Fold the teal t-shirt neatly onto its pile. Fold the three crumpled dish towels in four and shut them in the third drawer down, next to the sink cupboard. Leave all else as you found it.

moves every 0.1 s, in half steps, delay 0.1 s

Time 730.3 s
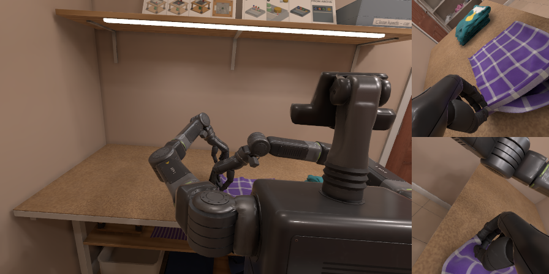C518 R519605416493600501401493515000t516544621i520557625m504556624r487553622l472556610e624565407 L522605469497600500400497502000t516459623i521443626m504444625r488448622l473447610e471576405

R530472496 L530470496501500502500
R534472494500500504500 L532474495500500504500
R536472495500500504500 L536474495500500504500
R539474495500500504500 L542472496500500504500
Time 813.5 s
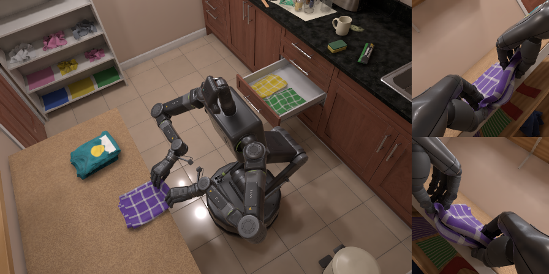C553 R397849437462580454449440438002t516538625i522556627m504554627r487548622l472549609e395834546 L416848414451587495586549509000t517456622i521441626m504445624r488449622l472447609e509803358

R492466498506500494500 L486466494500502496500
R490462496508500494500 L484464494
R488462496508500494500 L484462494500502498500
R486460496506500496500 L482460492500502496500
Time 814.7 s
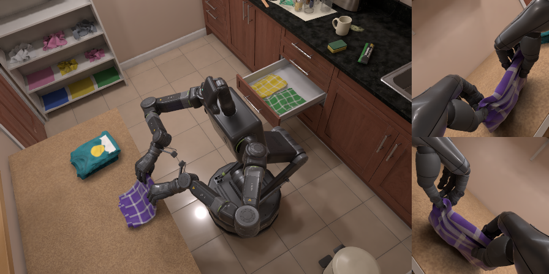C553 R387827432473591467444458429001t516538625i522555627m504554627r487548622l472549609e386812537 L403824407460591497591541508000t517456622i521441626m504445624r488449622l472447609e504784359

R474448488508498492500 L470444486500500494500
R476446490508498494500 L472446488500500494500e480462512
R480446492506498496500 L476446490500502492500
R482446492506498496500 L478444490500502492500
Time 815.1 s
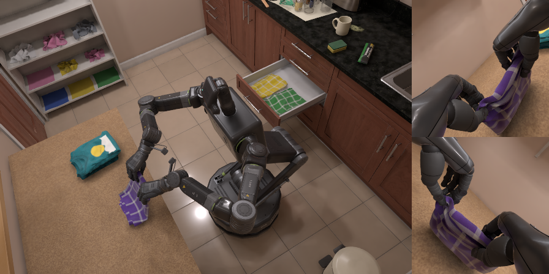C553 R381815429480594474442467425001t516538625i522555627m504554627r487547622l472549609e386803533 L395812404466594498594535507000t517456622i521441626m504445624r488449622l472447609e500777361

R484452492506498494500 L480448490500502492500
R484452492506496496500 L480448492500502492500
R484452494506498496500 L482450494500502492500
R486454496506498496500 L486450494500502494500
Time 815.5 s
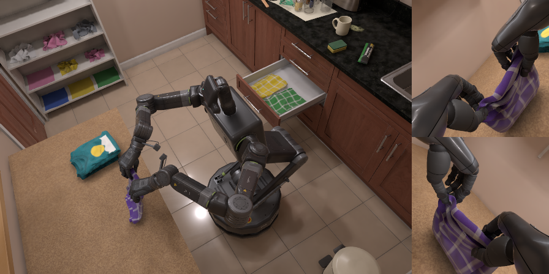C553 R377804427483596478443472423001t516538625i522555627m504554627r487547621l472549609e386795529 L391800401472596499596528505000t517456622i521441626m504445624r488449622l472447609e496771364

R488456496504498496500 L486452496500502494500
R490458496504498498500 L486456496498502494500e480476518
R490462496504498498500e504468484 L488458496498502494500e482476518
R490464496504498498500 L490460496500502494500
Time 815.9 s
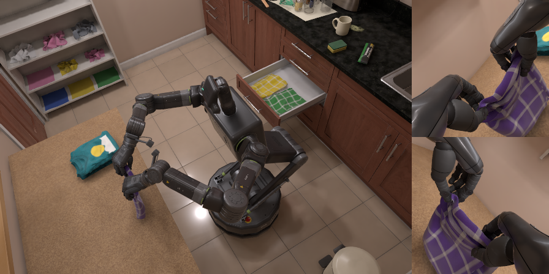C553 R374795425487597482443477421001t516538625i522555627m504554627r487547621l472549609e387789524 L387791400477597499597523503000t517456622i521441626m504445624r488449622l472447609e492766368

R492462498504500498500 L492460496500502494500
R494466498504500496500 L492462498500500494500
R494470498504498496500 L492466498500500496500
R496480500 L496480500
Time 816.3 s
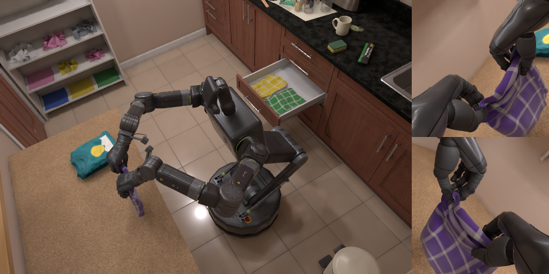C553 R372788424489598485443482420001t516538625i522555627m504554627r487547621l472549609e388783521 L385783399482598500598518502000t517456622i521441626m504445624r488449622l472447609e488762371

hold
hold
hold
hold
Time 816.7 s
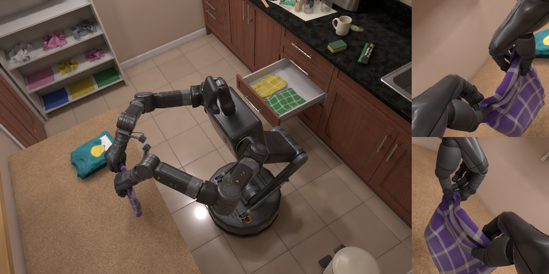C553 R371786424490599486444483419001t516538626i522555627m504554627r487547621l472549609e389781520 L384780398482598500598518502000t517456622i521441626m504445624r488449622l472447609e487761372

hold
hold
hold
hold
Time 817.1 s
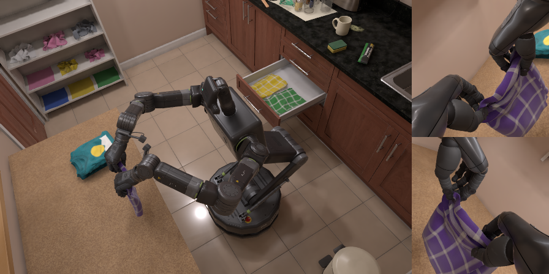C553 R371786424490598486444483419001t516538626i522555627m504554627r487547621l472549609e389781520 L385780398482598500598518502000t517456622i521441626m504445624r488449622l472447609e487761372

hold
hold
hold
hold
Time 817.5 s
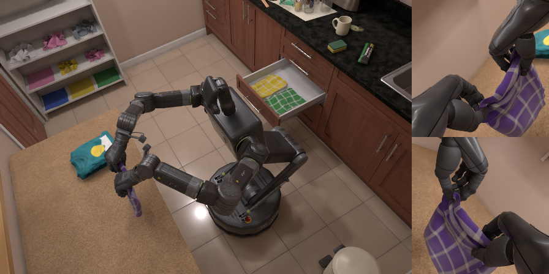C553 R371786424490598486444483419001t516538626i522555627m504554627r487547621l472549609e389781520 L385780398482598500598518502000t517456622i521441626m504445624r488449622l472447609e487761372

hold
hold
hold
hold
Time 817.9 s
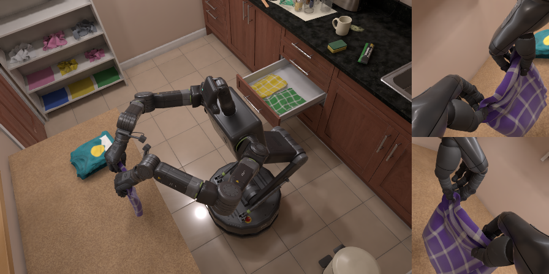C553 R371786424490598486444483419001t516538626i522555627m504554627r487547621l472549609e389781520 L385780398482598500598518502000t517456622i521441626m504445624r488449622l472447609e487761372

hold
hold
hold
hold
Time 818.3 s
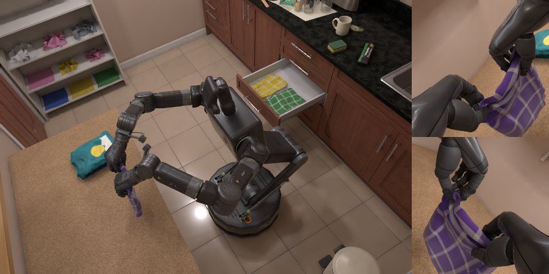C553 R371786424490598486444483419001t516538626i522555627m504554627r487547621l472549609e389781520 L385780398482598500598518502000t517456622i521441626m504445624r488449622l472447609e487761372

B500500504
B501500512
B501500522
B502500531
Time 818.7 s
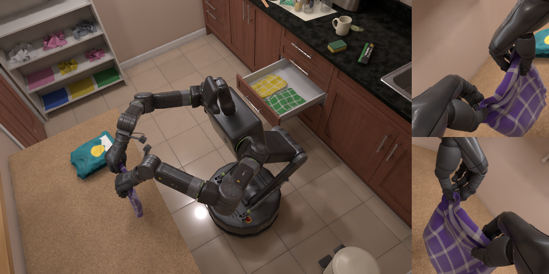C553 R372786422490598485445483418001t516538626i522555627m504554627r487547621l472549609e388781518 L386780396482598499598518504000t517456622i521441626m504445624r488449622l472447609e489761372

B503500540
B504500549
Lt501485493 B504500556
B504500562
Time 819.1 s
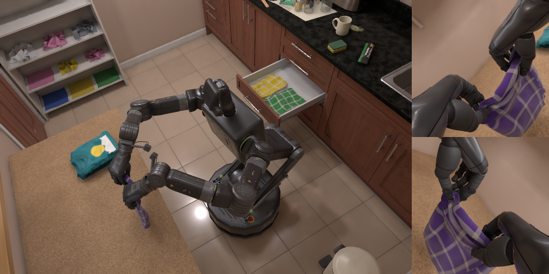C553 R379786409492598485453483413001t516538626i522555627m504554627r487547621l472549609e385781503 L395780385482598497598518513000t517456622i521441626m504445624r488449622l472447609e503761370

B505500568
B506500573
Lt501485494 B506500576
B506500580
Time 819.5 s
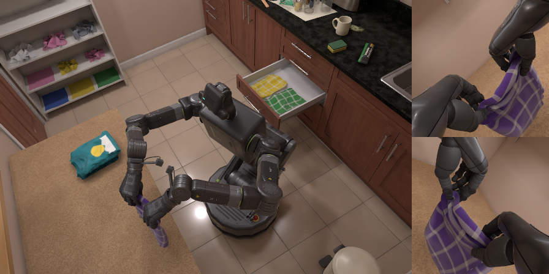C553 R399786382495598483474483405001t517538626i522555627m504554627r487547621l472549609e384781477 L420780362483598494592518535000t517456622i521441626m504445624r488449622l472447609e526761371

Li499512495 B505500580
Li499513495 B505500581
B506500580
B506500577
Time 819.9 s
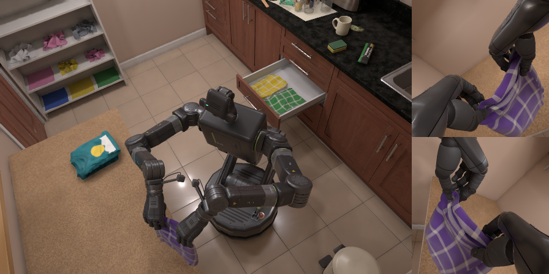C553 R428786358500599483498483402001t517538626i522555627m504554627r487547621l472549609e390781447 L453780343485598490581518556000t517456623i521441626m504445624r488449622l472447609e554761378

B505500574
B505500571
B505500565
B504500559
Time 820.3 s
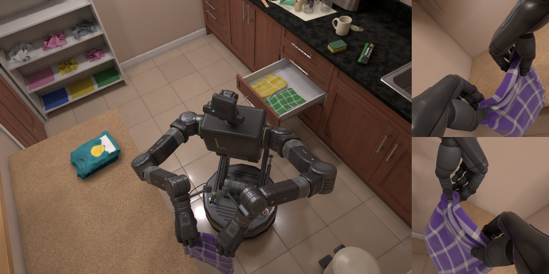C553 R459786342503599483520483403001t517538626i522555627m504553627r487547621l472549609e402781421 L487780334488598487566518573000t516456623i521441626m504445624r488449622l472447609e577761390

B504500550
B503500542
B502500534
B502499526
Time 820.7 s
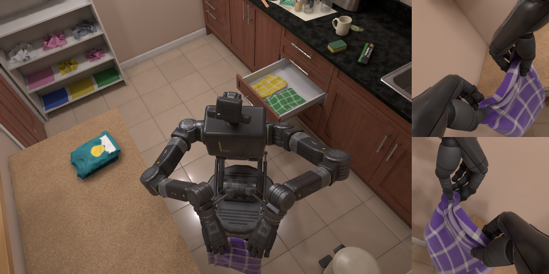C553 R482786336506599484535483408001t517538626i522555627m504553627r487547621l472549609e413781404 L511780332490598485554518582000t516456623i521441625m504445624r488449622l472447609e591761402

B502499517
B501500508
B499501505
B497501510
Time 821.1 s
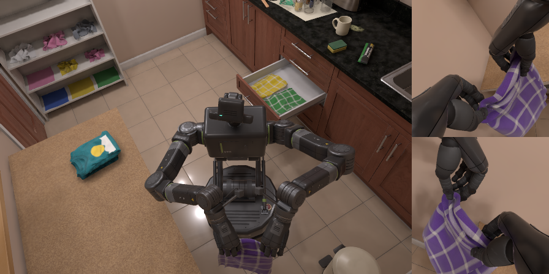C553 R491786334507598484540483410001t517538626i522555627m504553627r487547621l472549609e418781399 L520780332491598485549518585000t516456623i521441625m504445624r488449622l472447609e595761407

B494500520
B492500529
B491501537
B489501545
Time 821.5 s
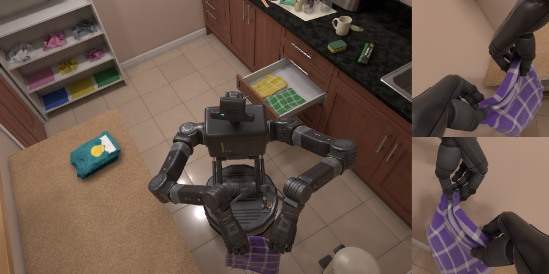C553 R499786336508598485545483412001t518538626i522555627m504553627r487547621l472549609e423781397 L528780336492598484544518588000t516456623i522441625m504445624r488449622l472447609e600761415

B486501553
B485500560
Lt501485493 B484500564
B482501569
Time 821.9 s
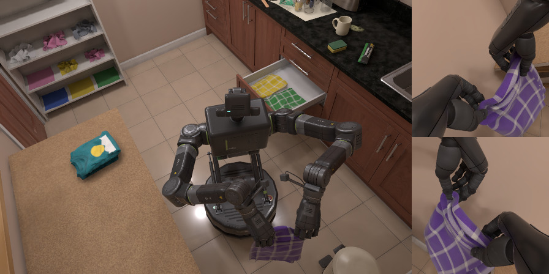C553 R524786344510599486558483421001t518538626i522555627m504553627r487547621l472549609e439781391 L553781348495598483530518594000t516456623i522442625m504445624r488449622l472447609e611761437

B481501573
B481501577
B480501581
B479500582
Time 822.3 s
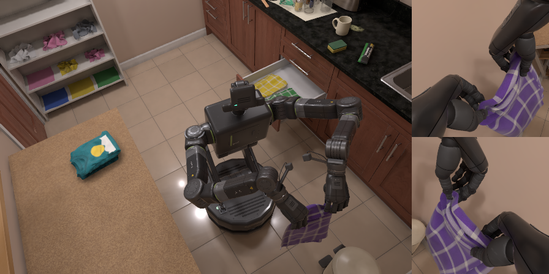C553 R551786358513598488572483433001t518538626i522555627m504553627r487547621l472549609e462781388 L578780368498598482512518598000t516456622i522442625m504445624r488449622l472447609e619761470

B479500581
B479501581
B480501579
B481500577
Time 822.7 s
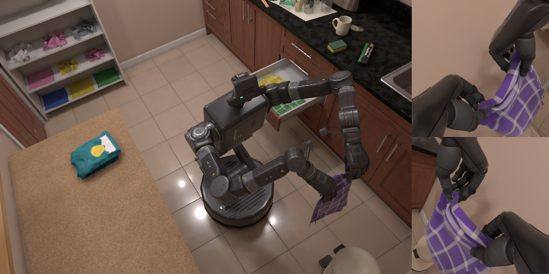C553 R581786384515598492587483453001t518538626i522555627m504553627r488547621l472549609e487781391 L606780400502598482487518598000t516456622i522442625m504445624r488449622l472447609e620761509

B482500572
B483501569
B484501563
B485501556
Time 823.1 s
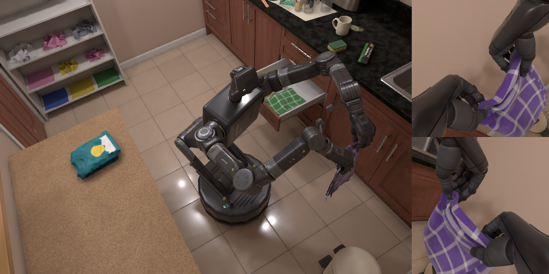C553 R603786413517599495595483474001t518538626i522555627m504553626r488546621l472549609e510781399 L623780434506598483465518592000t516456622i522442625m504445624r488449622l472447609e612761544

L498498500502500500500 B487501550
B489501544
Rm500492496 L496498498 B492500535
B494500526
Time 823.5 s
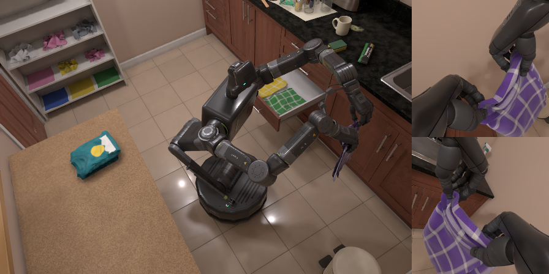C553 R615786440517598498598483492001t519538626i522555627m504553626r488546621l472549609e524781407 L631780465509599485449517584000t516456622i522442625m504445624r488449622l472447609e602761566

B495500518
B497501509
B499501505
B499504509
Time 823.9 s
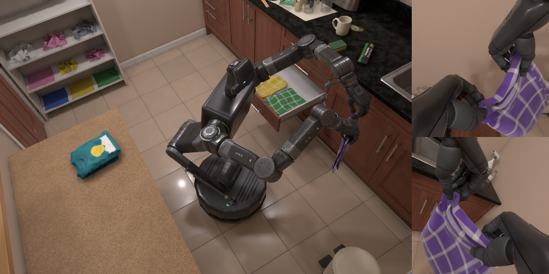C553 R618786448517599500598483497001t519538626i522555627m503553626r488546621l472549609e529781411 L632781474510599486444517581000t516456622i522442625m504445624r488449622l472447609e598761574

B496508519
B494512530
B492515539
B490518547
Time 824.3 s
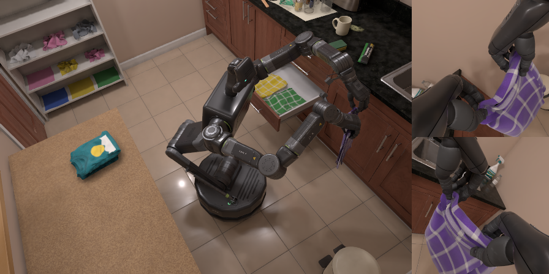C553 R622786459517598501598483503001t519538626i522555627m503553626r488546621l472549609e535781417 L635781485510599487440517578000t516456622i522442625m504445624r488449622l472447609e595761584

B488521555
B487523562
B485525568
B484527572
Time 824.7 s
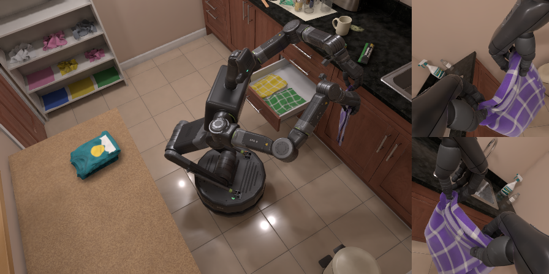C553 R630786493517598504597483519001t519538626i522555627m503553626r488546621l472549609e551781437 L639780521513599489428517567000t516456622i522442625m504445624r488449622l472447609e583761611

B483529577
B482529579
B482529579
B482530580
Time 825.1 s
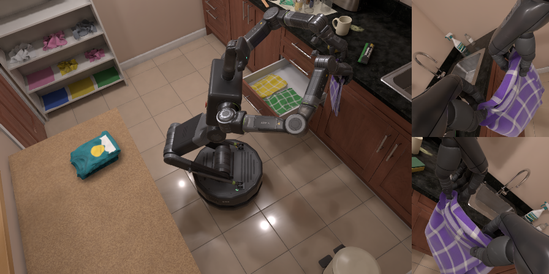C553 R632786541516599507590483541000t519538626i522555627m503553626r488546621l472549609e568781468 L634781570515599492414517549000t516456622i522442625m504445624r488449622l472447609e559761645

B483530579
B483528576
B484527573
B485525567
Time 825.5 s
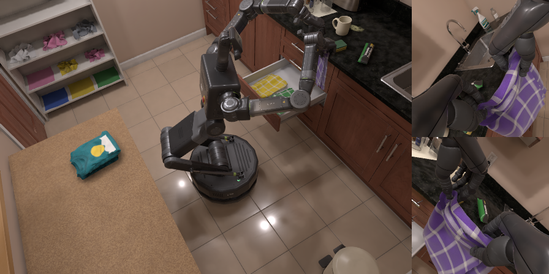C553 R622786591514599511578483561000t519539626i522555627m503553626r488546621l472549609e577781504 L617781619516599495405517527000t516456622i522442625m504445624r488449622l472447609e527761674

B487523560
B488520554
B491517545
B493514537
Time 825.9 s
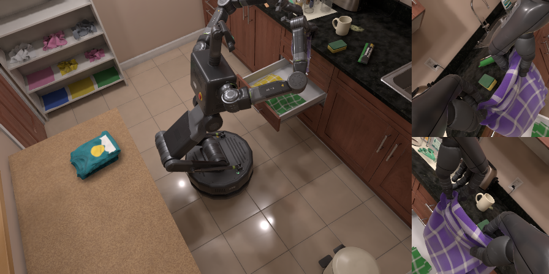C553 R606786627512599513565483574000t519539625i522555627m503552626r488546621l472549609e578781533 L596780654517599498402517509000t516456622i522442625m504445624r488449622l472447609e497761691

B495510526
B496506517
hold
hold
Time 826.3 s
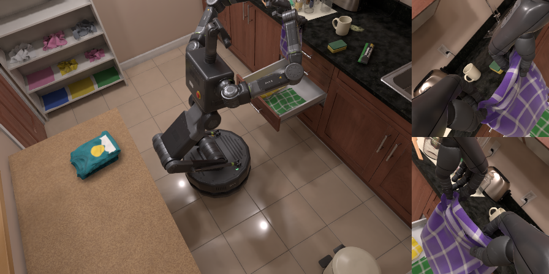C553 R597786642510599514558483579000t519539625i522555627m503552626r488546621l472549609e577781547 L584781668517599500401517500000t516456622i522442625m504445624r488449622l472447609e483761696

hold
hold
hold
hold
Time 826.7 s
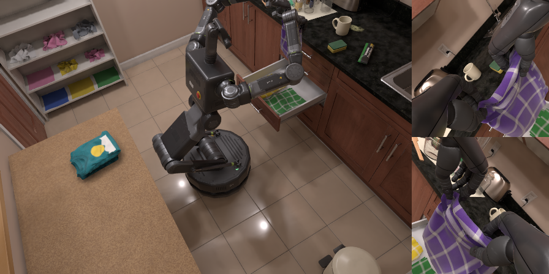C553 R597786642510598514558483579000t519539625i522555627m503552626r488546621l472549609e577781547 L584781668517599500401517500000t516456622i522442625m504445624r488449622l472447609e482761697

hold
hold
hold
hold
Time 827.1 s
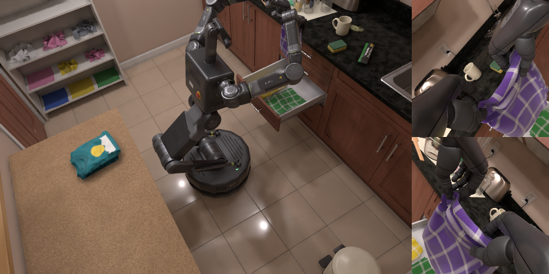C553 R597786642510598514558483580000t519539625i522555627m503552626r488546621l472549609e577781547 L584780668517599500401517500000t516456622i522442625m504445624r488449622l472447609e482761697

hold
hold
hold
hold
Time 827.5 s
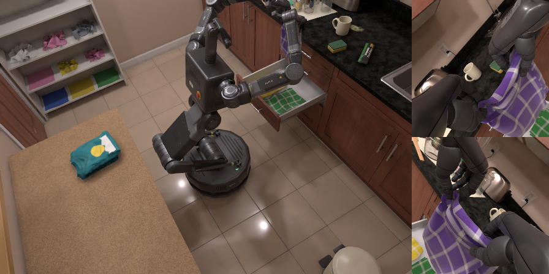C553 R597786642510598514558483580000t519539625i522555627m503552626r488546621l472549609e577781547 L584780668517599500401517500000t516456622i522442625m504445624r488449622l472447609e482761697

hold
hold
hold
hold
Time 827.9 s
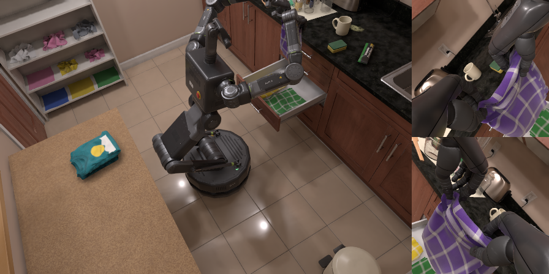C553 R597786642510598514558483580000t519539625i522555627m503552626r488546621l472549609e577781547 L584780668517599500401517500000t516456622i522442625m504445624r488449622l472447609e482761697

hold
hold
R498500498 L498500498
R500510498e504526510 L500510498e516534508
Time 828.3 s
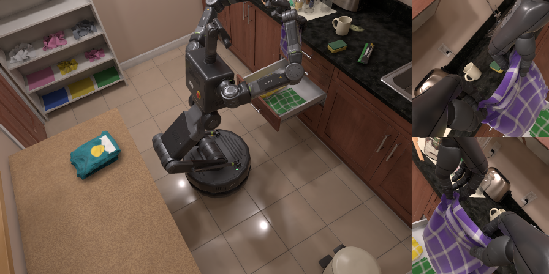C553 R597786642510598514558483580000t519539625i522555627m503552626r488546621l472549609e577781547 L584780668517599500401517500000t516456622i522442625m504445624r488449622l472447609e482761697

R502526500e510550518 L502526500e528564514
R502544502498500502500e516566520 L504544502500500502500e532582516
R504550500e518574520 L504550502e532588516
R502554500e518580518 L502554500500500502500e532592518
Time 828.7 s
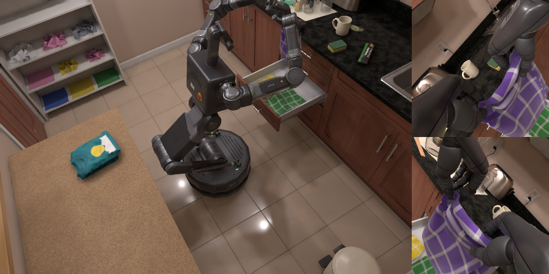C553 R597794642509599513558484580000t519539625i522555627m503552626r488546621l472549609e579790550 L585788669516599500401516500000t516456622i522442625m504445624r488449622l472447609e486773699

R498544498e518566516 L498542496e526574514
R496540498e518560516 L496540496500500500500e524568512
R498540498500500500500e518562516 L498540496e526570512
R500542498e518562518 L500542500e528570510
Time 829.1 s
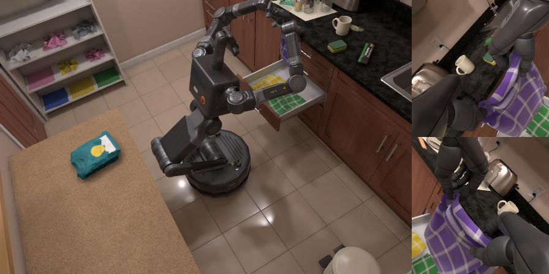C553 R598805643509599513558484579000t519539625i522555627m503552626r488546621l472549609e583806553 L585799669516599500401516500000t516456622i522442625m504445624r488449622l472447609e492790703

R500540498e518558518 L500540498500500502500e528568510
R498538498e518558518 L500540498e528566508
R498534498e518554518 L498534496e528562508
R498536498e518556520 L498534496e528564508
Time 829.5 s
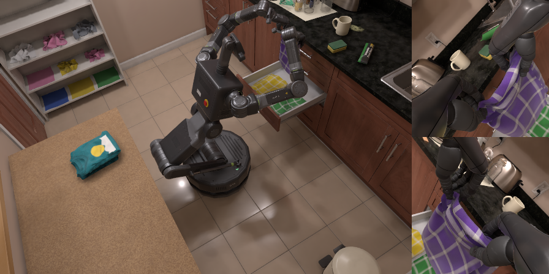C553 R598814643509599513559484579000t519539625i522555627m503552626r488546621l472549609e587819557 L585809669515599499401515500000t516456622i522442625m504445624r488449622l472447609e497805705

R496534498e518554520 L498534498e530564508
R496536498e518556522 L498536498e532568508
R498532496e518556522 L496532496e532566506
R496530496e518554524 L494530496500500498500e534566504
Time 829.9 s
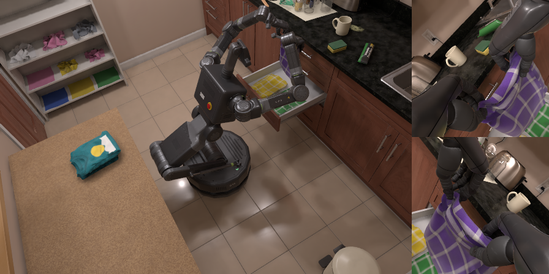C553 R598823643509599513559484579000t519539625i522555627m503552626r488546621l472549609e591831561 L585817669515599499401515500000t515456622i522442625m504445624r488449622l472447609e503819707

R494520496e516546528 L494520496e536558502
R492508496500498498500e512536528 L492508494502500498500e538546496
R492494494e506518518 L492494494e528526494
R492490494500500498500
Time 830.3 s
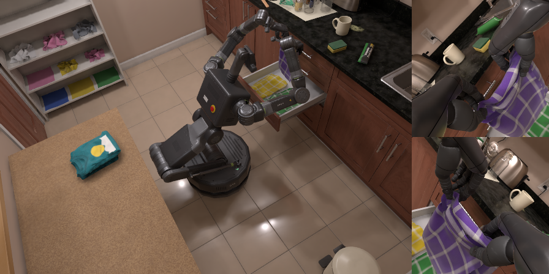C553 R597827642510599514558483580000t519539625i522555627m503552626r488546621l472549609e594841566 L584821668517599500401517500000t515456622i522442625m504445624r488449622l472447609e511831708

R496494496
hold
hold
hold
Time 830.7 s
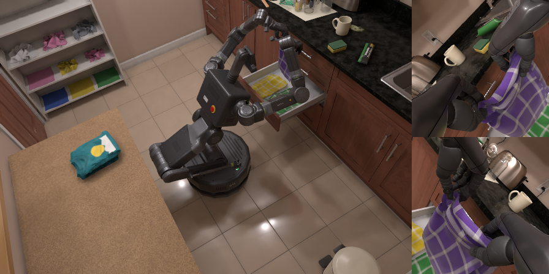C553 R596825642511598514558483580000t519539625i522555627m503552626r488546621l472549609e594840567 L583820668517599500401517500000t515456622i522442625m504445624r488449622l472447609e512832707

hold
hold
hold
hold
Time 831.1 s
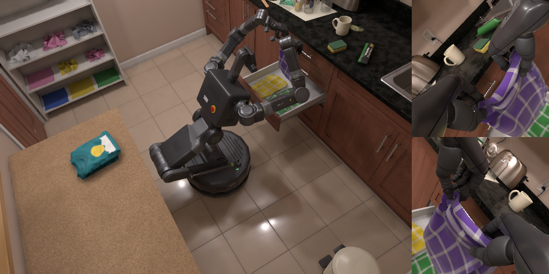C553 R597826642510599514558483580000t519539625i522555627m503552626r488546621l472549609e594841567 L584820668517599500401517500000t515456622i522442625m504445624r488449622l472447609e512832707

hold
hold
R500500498 L500500498
R508508494502500498500e506508480 L508508494500500498500
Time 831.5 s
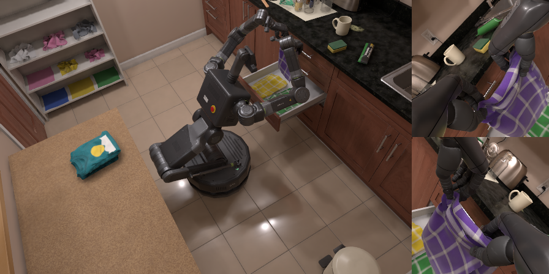C553 R597826642510599514558483580000t519539625i522555627m503552626r488546621l472549609e594841567 L584820668517599500401517500000t515456622i522442625m504445624r488449622l472447609e512832707

R518518490504500498500e512512462 L516516490500498496500
R524522488506500498500e512520462 L522522486500498494500
R526524488506498498500 L524526486500498494500
R528526488504498496500 L524526486500498494500
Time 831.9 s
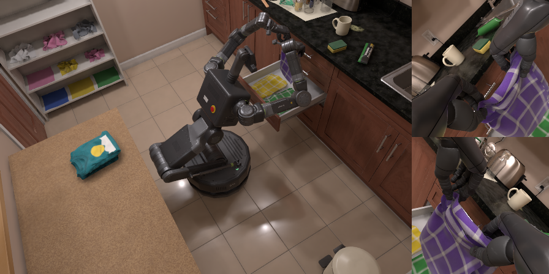C553 R601830641512598517558479579000t519539625i522555627m503552626r488546621l472549609e596843562 L588825666520598500402520499000t515456622i522442625m504445624r488449622l472447609e513834707

R528530488506498496500 L524530488500498492500
R528534490506498496500 L526534490500496492500
R530536492506500496500 L528536492500496492500
R530540496508500494500 L526540496500496490500
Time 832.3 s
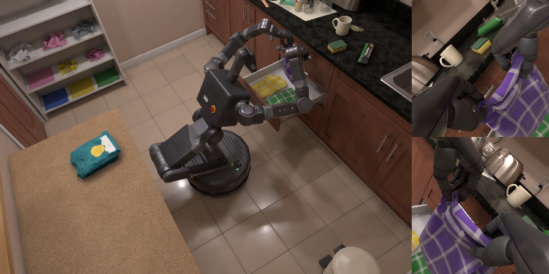C553 R608837639514597521556475579000t520539625i522555627m503552626r488546621l472549609e598851556 L594832664525597501403525496000t515456622i522442625m504445624r488449622l472447609e515839707

R528542500508498494500 L524542500500496490500
R524544506506500496500 L522544506500498492500
R524544508506502496500e492550494 L522542508500498492500
R520542510506502496500 L520542510500498492500
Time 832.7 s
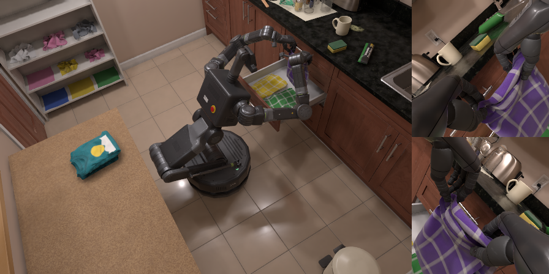C553 R614847640518595526555469577000t520539625i522556627m503552626r488546621l472549609e598860551 L600842665531595501405531495000t515456622i522442625m504445624r488449622l472447609e514847708

R518542510506502496500 L518542510502498492500
R518540510506502496500 L516540510502498492500
R516538508506502496500 L516536508500498494500
R516534508504502496500 L516534510500498494500
